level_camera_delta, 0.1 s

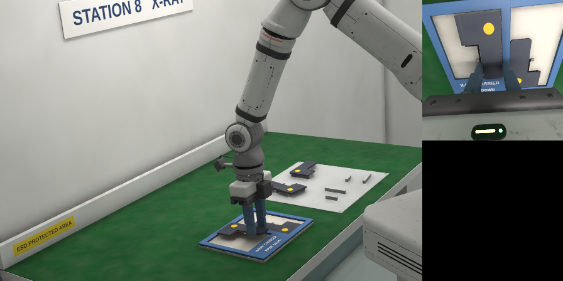R 42 649 1426, 4 100 -3, 60 0 80, 34. Base. Camera 679, -3 29 96, 100 10 0

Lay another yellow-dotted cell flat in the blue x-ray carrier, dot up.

R499504499500500500495 B500500500
